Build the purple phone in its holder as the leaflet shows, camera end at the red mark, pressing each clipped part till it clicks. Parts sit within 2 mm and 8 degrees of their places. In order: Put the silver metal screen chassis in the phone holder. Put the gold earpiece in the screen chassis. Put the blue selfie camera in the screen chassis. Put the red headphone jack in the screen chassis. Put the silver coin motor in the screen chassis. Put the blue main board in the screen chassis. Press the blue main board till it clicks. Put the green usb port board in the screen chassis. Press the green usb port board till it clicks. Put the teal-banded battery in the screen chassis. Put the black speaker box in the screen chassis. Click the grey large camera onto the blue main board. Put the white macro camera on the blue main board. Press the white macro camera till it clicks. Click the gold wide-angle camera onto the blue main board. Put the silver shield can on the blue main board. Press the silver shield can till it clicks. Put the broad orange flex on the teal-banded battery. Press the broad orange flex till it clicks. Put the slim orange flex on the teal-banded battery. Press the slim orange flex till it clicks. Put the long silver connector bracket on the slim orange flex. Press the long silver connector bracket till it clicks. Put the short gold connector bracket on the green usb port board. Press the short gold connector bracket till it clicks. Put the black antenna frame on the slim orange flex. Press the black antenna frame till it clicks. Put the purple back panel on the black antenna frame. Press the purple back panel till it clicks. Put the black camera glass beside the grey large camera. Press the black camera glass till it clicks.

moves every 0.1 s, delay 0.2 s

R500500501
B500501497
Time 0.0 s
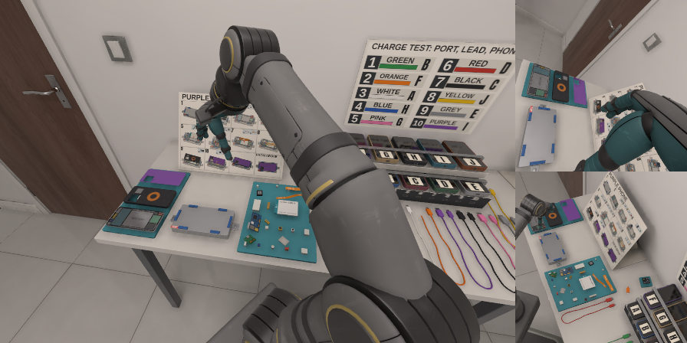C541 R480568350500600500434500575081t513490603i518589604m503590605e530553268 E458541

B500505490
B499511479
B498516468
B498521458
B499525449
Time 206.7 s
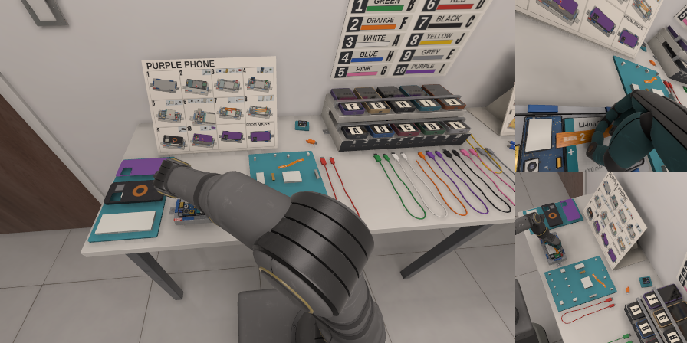C548 R470630340486599497562511577000t515531590i516545591m506536561e516550271 E495548

R518493512500493499500t500494500
R530494520500488499500
R540494526501484498500
R548494531501480498500
R552495534501478497500
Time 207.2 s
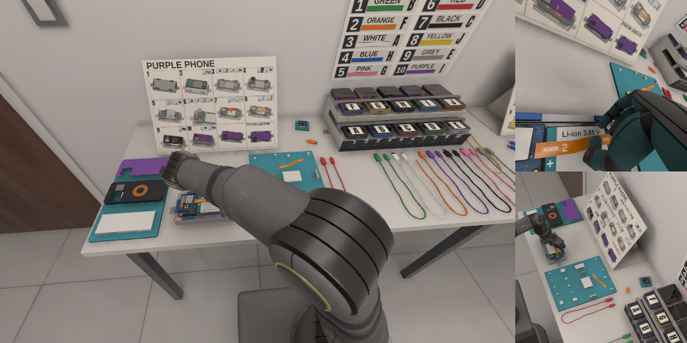C548 R478627345488599496554510583008t515525590i515554592m506536562e523547271 E495548

R555497535501477497500
R555498535502477498500
R555500535502477498500
R555501536502477498500
R556503536502477498500
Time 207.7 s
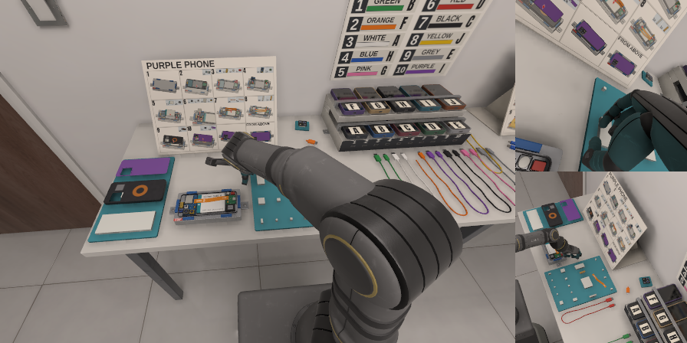C548 R501625360493600494523507597008t515525590i515554592m506536562e533546272 E495548

R556504536503477498500
R556505536504477498500
R555507536504477498500
R550507533503479499500
R544508528503481499500
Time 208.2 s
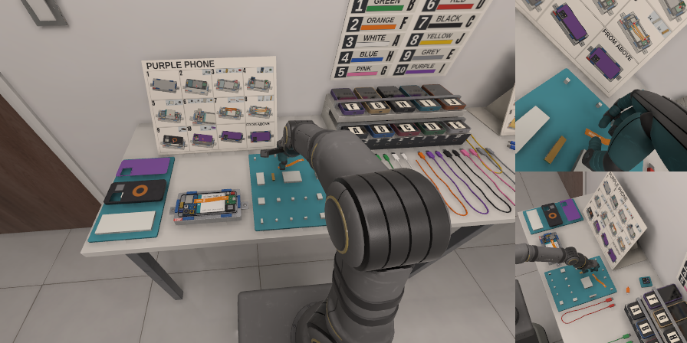C548 R526627376498600496488504599008t515525590i515554592m506536562e533548282 E495548

R534507522502485499500
R525506516502489499500
R515503509501494500500
hold
R502500501
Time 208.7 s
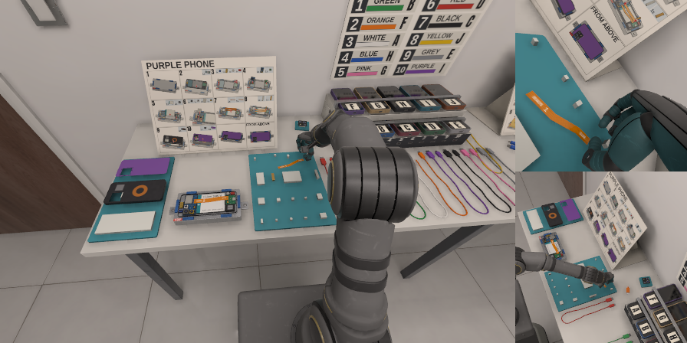C548 R542630387501600498465502594008t515525590i515554592m506536562e538553294 E495548

hold
hold
R499502499
R498504499
R496507498
R495509498
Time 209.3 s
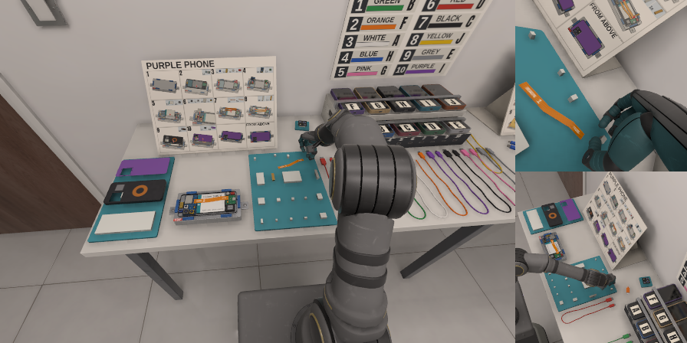C548 R543631387500600499464501593008t515525590i515554592m506536562e538553295 E495548

R495510498
R497509499
R499508499
R500506499
R501504500
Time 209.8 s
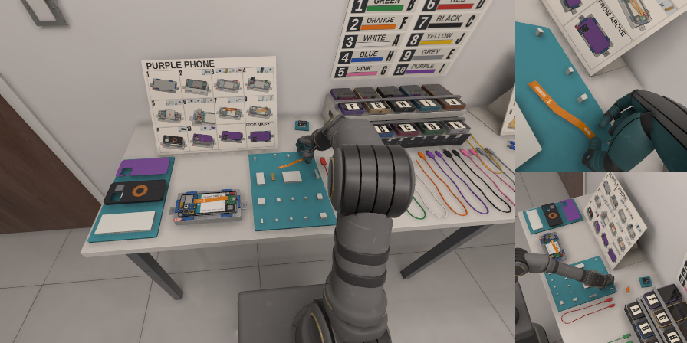C548 R541635386500600499464501593008t515525590i515554592m506536562e538553295 E495548

hold
hold
hold
Rt500505500i500495500
hold
hold
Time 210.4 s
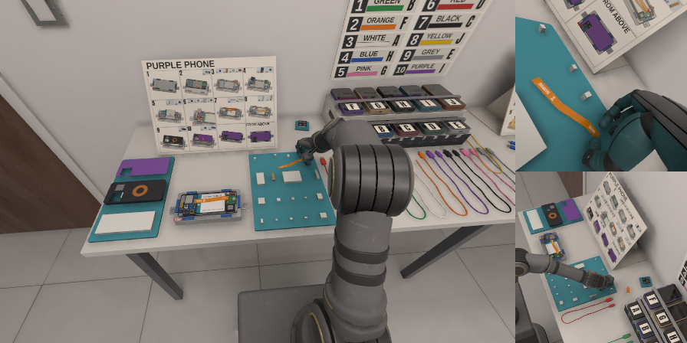C548 R541636386500600499464501593005t515527590i515552592m506536562e538553296 E495548

Ri501495500
Ri501495500
Rt500502500
Rt500503500i500496500
Rt500500499i500499499
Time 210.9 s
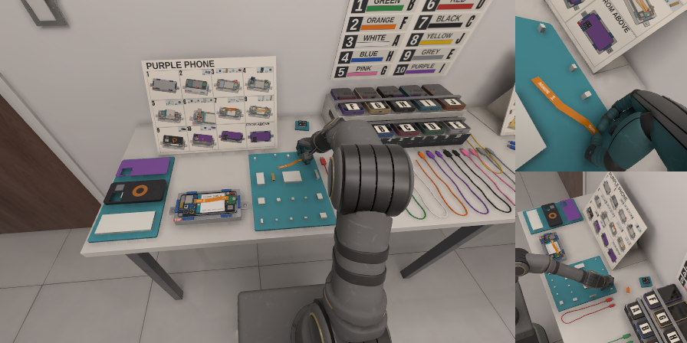C548 R541636386500600499464501593000t515530590i516546592m506536562e538553296 E495548

Rt500500499m500500498
hold
R500500500t500501500i500499500m500500498
hold
hold
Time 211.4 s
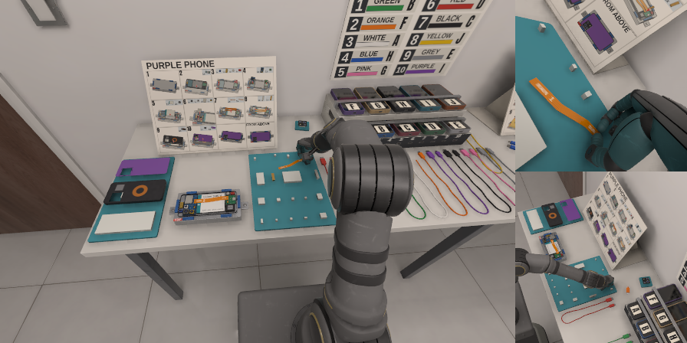C548 R541636386500600499464501593000t515529590i516546591m506536560e538553296 E495548

R500496500
R500492500
R500488500
R500488499
R493490494
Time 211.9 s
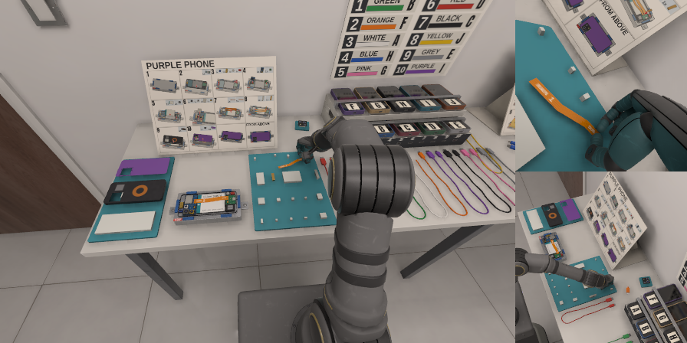C548 R541634386500600499464501593000t514529590i516546592m506536560e538553294 E495548

R484491488500501500500
R472490479500503499500
R464489472500504499500
R456489465500505499500
R452489462500505498500
